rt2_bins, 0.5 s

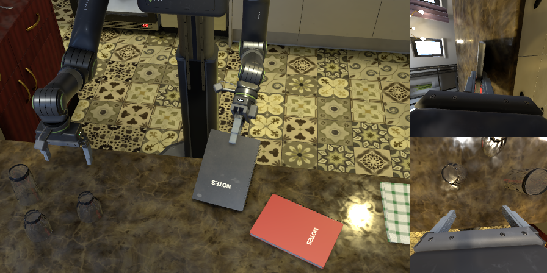R 641 -235 130, 0 0 -100, 0 -100 0, 110. L 496 208 102, 85 -15 -50, -49 9 -86, 13. Camera 1482 296 1175, -67 -12 -73, -15 99 -2

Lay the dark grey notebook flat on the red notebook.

0 128 128 128 128 128 128 0 134 131 143 128 127 137 254
